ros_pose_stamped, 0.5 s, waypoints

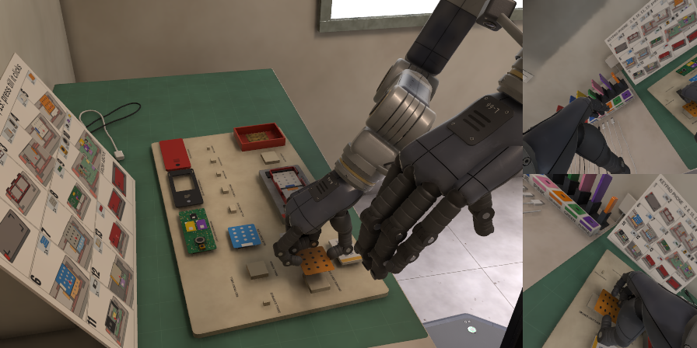R 493 50 834, -1 0 -100, 100 0 -1, 23, tips 17 20 106, 17 72 108, 6 44 69, -10 41 61, -21 40 55. L 477 261 1049, 0 0 -100, -100 0 0, 96, tips 15 12 123, 21 -106 124, 4 -106 125, -13 -107 122, -28 -104 102. Base. Camera 720 571 1350, -23 -81 -54, -96 27 0
right_pose: {position: {x: 0.4934, y: 0.0502, z: 0.8345}, orientation: {x: -0.708, y: -0.706, z: 0.004, w: 0.002}}
right_gripper: {position: 0.0226}
right_thumb: {thumb_x: 0.0165, thumb_y: 0.0205, thumb_z: 0.1064}
right_index: {index_x: 0.0165, index_y: 0.0725, index_z: 0.1079}
right_middle: {middle_x: 0.0062, middle_y: 0.0437, middle_z: 0.0686}
right_ring: {ring_x: -0.0099, ring_y: 0.0409, ring_z: 0.0610}
right_little: {little_x: -0.0214, little_y: 0.0401, little_z: 0.0552}
left_pose: {position: {x: 0.4774, y: 0.2614, z: 1.0491}, orientation: {x: 0.708, y: -0.707, z: 0.001, w: 0.003}}
left_gripper: {position: 0.0960}
left_thumb: {thumb_x: 0.0150, thumb_y: 0.0120, thumb_z: 0.1231}
left_index: {index_x: 0.0211, index_y: -0.1057, index_z: 0.1242}
left_middle: {middle_x: 0.0040, middle_y: -0.1062, middle_z: 0.1253}
left_ring: {ring_x: -0.0126, ring_y: -0.1069, ring_z: 0.1215}
left_little: {little_x: -0.0282, little_y: -0.1044, little_z: 0.1022}
base: {forward: 0.0000, left: 0.0000, turn_left: 0.000}

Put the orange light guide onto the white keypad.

right_pose: {position: {x: 0.4688, y: -0.1300, z: 0.8457}, orientation: {x: -0.701, y: -0.712, z: -0.042, w: -0.024}}
right_gripper: {position: 0.0197}
right_thumb: {thumb_x: 0.0164, thumb_y: 0.0217, thumb_z: 0.1060}
right_index: {index_x: 0.0167, index_y: 0.0698, index_z: 0.1071}
right_middle: {middle_x: 0.0062, middle_y: 0.0437, middle_z: 0.0692}
right_ring: {ring_x: -0.0101, ring_y: 0.0404, ring_z: 0.0614}
right_little: {little_x: -0.0211, little_y: 0.0401, little_z: 0.0551}
left_pose: {position: {x: 0.4772, y: 0.2607, z: 1.0492}, orientation: {x: 0.708, y: -0.707, z: 0.000, w: 0.002}}
base: {forward: 0.0001, left: 0.0001, turn_left: 0.000}
